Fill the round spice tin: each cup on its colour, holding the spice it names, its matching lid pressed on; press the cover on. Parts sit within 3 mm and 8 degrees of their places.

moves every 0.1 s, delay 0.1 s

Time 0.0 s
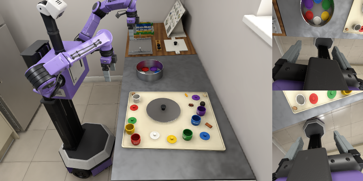C539 R457648465500600500484500401094e398604405 L488631551500600500484500401094e429602605

hold
R500498500 L500498500
R500492500e500492500 L500492500e500492500
R500483500e500483500 L500483500e500483500
R499475500e500476500 L499475500e500475500
R499469500e499472501 L499469500e499472498
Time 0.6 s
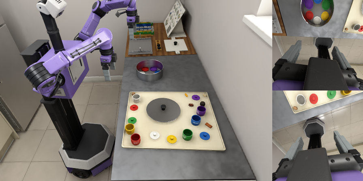C539 R457646464500600500484500401094e398601405 L488629551500600500484500401094e429599605

R499469500e499472501 L499469500e499472498
R500471500e499473501 L500471500e499473498
R500475500e500475500 L501475500e500475499
R501475500e500476500 L501475500e500475500
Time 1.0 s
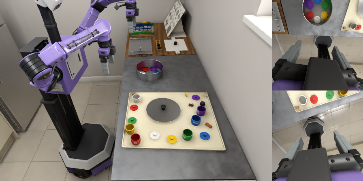C539 R456635465500600500484500401094e398591406 L488618551500600500484500401094e429589605

R500476500e500476500 L500476500e500476501
R500476500e500476500 L499476500e500476501
R500479500e500476499 L499478500e500477502
R500483500e501479498 L500483500e501479503
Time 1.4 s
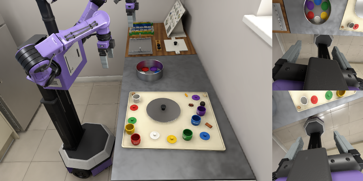C539 R457626465500600500484500401094e398583406 L488609551500600500484500401094e429580605

hold
hold
hold
hold
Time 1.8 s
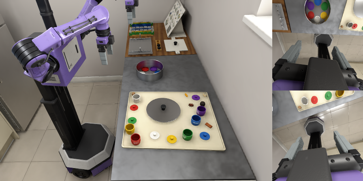C539 R457622465500600500484500401094e398577405 L488605551500600500484500401094e429575605

hold
hold
B500500498
B500500493
B500500484
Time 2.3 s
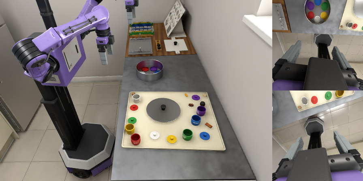C539 R456622464500600500484500401094e398578405 L488605551500600500484500401094e429575605

B500500476
B500500469
R499500498 B500500462
L500500499 B500500455
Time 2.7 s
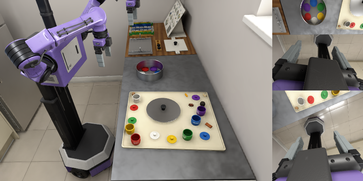C539 R453622459500600500477500403094e391577403 L491605543500600500477500403094e435575601

L500500499 B500500448
B500500442
B500500437
L499499499 B500500432
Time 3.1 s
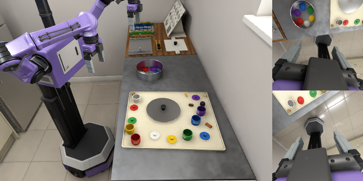C539 R444622446500600500463500407094e374578400 L493605523500600500463500407094e447575589

L499499499 B500500428
B500500424
B500500421
R499500500 B500500418
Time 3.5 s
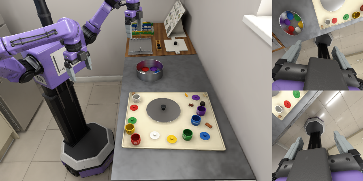C539 R427622430500600500444500417094e349578401 L492605495500600500444500417094e461575569

B500500416
B500500415
R499499500 L499500500 B500500415
B500500416
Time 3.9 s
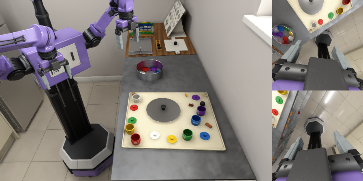C539 R404622417500600500425500433094e321578408 L484605464500600500425500434094e472575543

B500500417
B500500419
B500500421
B500500425
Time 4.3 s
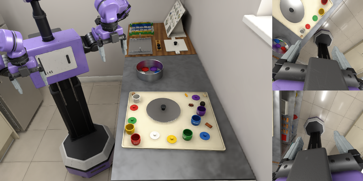C539 R379622410500600500411500454094e296578421 L467605436500600500411500454094e475575516

B500500429
B500500433
B500500438
B500500444
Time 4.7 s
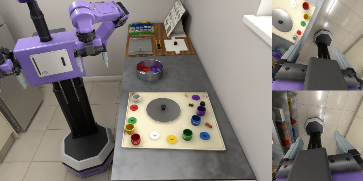C539 R356622409500600500403500474094e278578438 L448605415500600500403500474094e473575491

B500500451
R501500500 L501500501 B500500457
B500500464
B500500471
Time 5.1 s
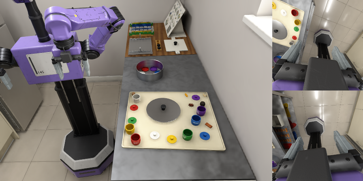C539 R340622411500600500401500489094e267578452 L432605404500600500401500489094e468575475

B500500479
R501500500 L502500500 B500500487
R502500500 B500500494
B504500499
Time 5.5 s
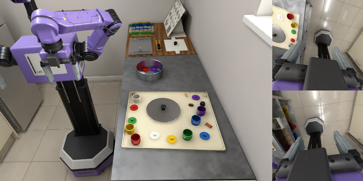C539 R333622413500600500400500496094e263578458 L424605399500600500400500496094e465575468

L501500501 B513500501
B523500501
B533500500
L500502494 B542500500
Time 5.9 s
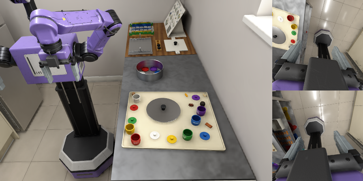C539 R333621409500600499400500496094e264577453 L425605396500600499400500496094e466575463

B550500500
B556500500
B562500500
B566500500
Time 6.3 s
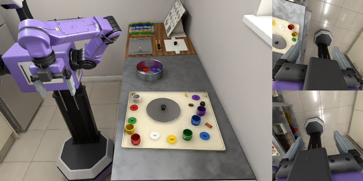C539 R334622388500600500400500496094e264577433 L425605374500600500400500496094e467575442

B568500500
B569500500
B569500500
B567500500
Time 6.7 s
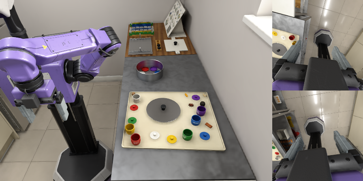C539 R335622358500600500400500496094e265577404 L427605345500600500400500496094e468575413

B563500500
B558500500
B551500500
B543500500
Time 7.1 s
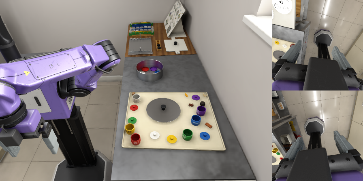C539 R336622331500600500400500496094e267577377 L428605317500600500400500496094e469575386

B535500500
B526500500
B516500500
B506500501
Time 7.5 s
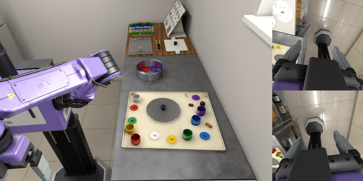C539 R337622315500600500400500496094e267577361 L428605301500600500400500496094e469575370

B501500507
B499500517
B499500529
R502500499 B500500540
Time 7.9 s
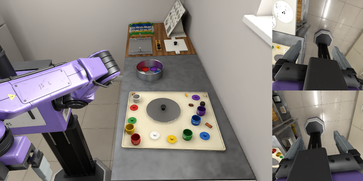C539 R339622313500600500400500494094e268577357 L430605302500600500400500494094e470575371

L503501499 B500500551
B500500559
B500500566
R501499502 B500500572
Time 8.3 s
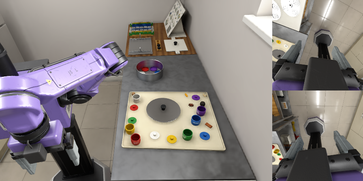C539 R354622310500600500402500480094e278577344 L447605312500600500402500480094e476575387

B500500577
B500500579
L501500500 B500500579
B500500578
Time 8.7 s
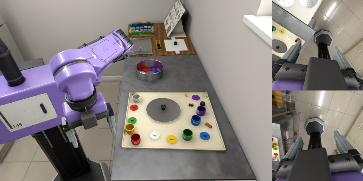C539 R378622310500600500409500458094e296577326 L468605332500600500409500458094e480575412

B500500575
B500500571
B500500564
B500500556
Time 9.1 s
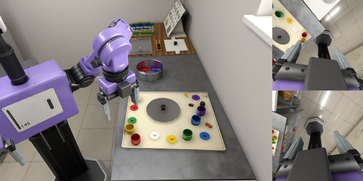C539 R402622315500600500421500439094e318577312 L484605357500600500421500439094e478575437

L499500499 B500500547
B500500538
R498500499 B500500526
L499500499 B500500514
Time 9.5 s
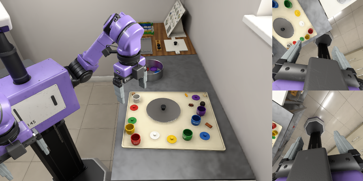C539 R416622321500600500431500428094e334577306 L491605375500600500430500428094e473575453

L498500498
hold
R499500499
hold
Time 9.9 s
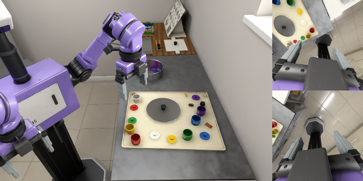C539 R418622322500600500432500426094e337577305 L492605378500600500432500426094e472575455

hold
hold
L500502499500500501500
L501509497501500503500
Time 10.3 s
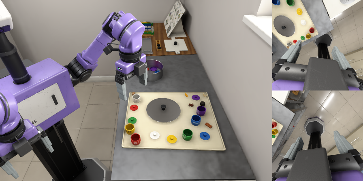C539 R418622322500600500432500426094e336577305 L492605378500600500432500426094e472575455

L503520495502499507500e501501494
L505532493503498510500e501500491
L508543492502496513500e502501488
L512553492502494515500e503503485
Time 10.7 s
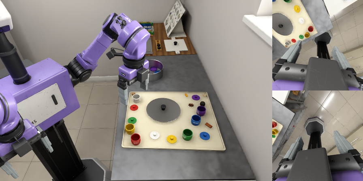C539 R418622322500600500432500426094e336577305 L493611376493600502433497426094e473575453

L517562493501492516500e504504482
L524568496500489515500e504505479
L532572501498487512500e505506479
L542574508497484508500e504507479
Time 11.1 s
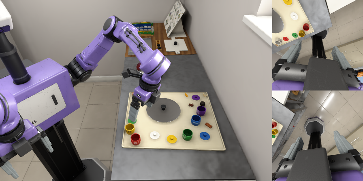C539 R418622322500600500432500426094e336577305 L498632373474596503442486420094e474577447

L551572517496483502500e504507479
L559568527496482496500e503507480
L566560537497483489500e502506481
L570551546499485484500e501506481
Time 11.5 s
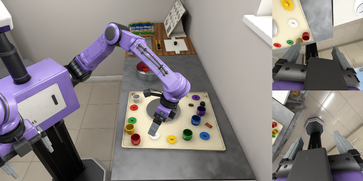C539 R418622322500600500432500426094e336577305 L514658378468594493460480411094e476580439

L571539552501487480500e500505482
L569527555503490478500e499504484
L563515554505492478500e499504486
L554506549506494480500e499503487
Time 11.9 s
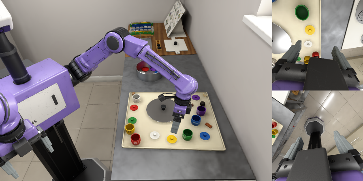C539 R418622322500600500432500426094e336578305 L539674395489599489472487405094e477582433

L543500541505496483500e498502489
L531497530504498488500e498501492
L518497518503499492500
hold
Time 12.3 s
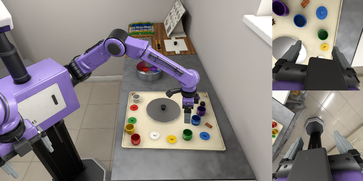C539 R418622322500600500432500426094e336577305 L556675411509599495476497403094e476584429

hold
hold
L508511507500499500474
L516522514500498499500
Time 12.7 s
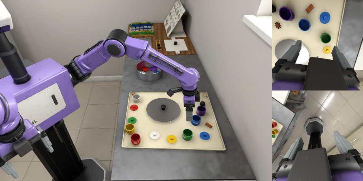C539 R418622322500600500432500426094e336577305 L558675413513599497476500403094e476583428

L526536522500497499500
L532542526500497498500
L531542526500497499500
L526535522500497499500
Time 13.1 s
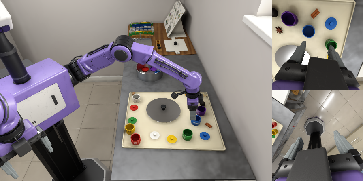C539 R418622322500600500432500426094e336577305 L565685419514599497479500402068e483593431

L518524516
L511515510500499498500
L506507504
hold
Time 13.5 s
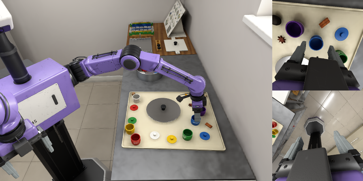C539 R418622322500600500432500426094e336577305 L573695426514599498482500402068e489604434

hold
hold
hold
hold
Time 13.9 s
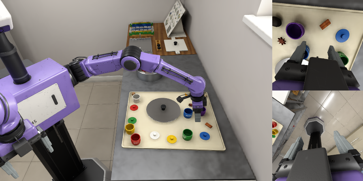C539 R418622322500600500432500426094e336577305 L573696426515599498482501402068e489605434

L493500512500495500500
L486500523500491500500
L481500532500488500500
L480500532500488500500
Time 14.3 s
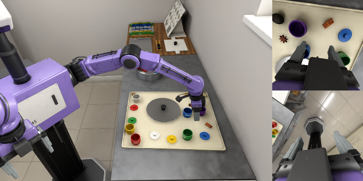C539 R418622322500600500432500426094e336577305 L572696429516599498486501401068e489602435

L485500526500491500500
L490500517500494500500
hold
L498500503
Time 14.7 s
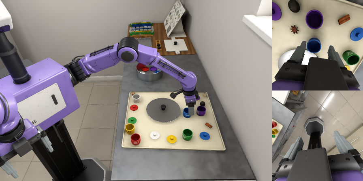C539 R418622323500600500432500426094e336577305 L566696439516599500498500400068e487596438

hold
hold
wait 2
L498500502
L497500504
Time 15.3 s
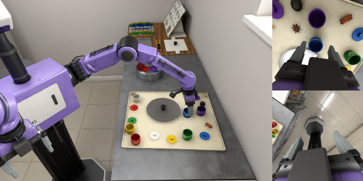C539 R418622322500600500432500426094e336577305 L565696440516599500499500400068e486596438

L497500504
hold
hold
hold
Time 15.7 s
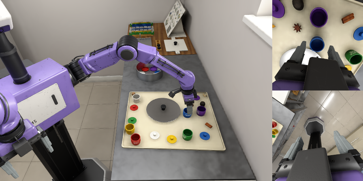C539 R418622322500600500432500426094e336577305 L564696441516599500499500400068e486595438

L500511500
L500520500
L500523501
L501517500499500500500
L500511500
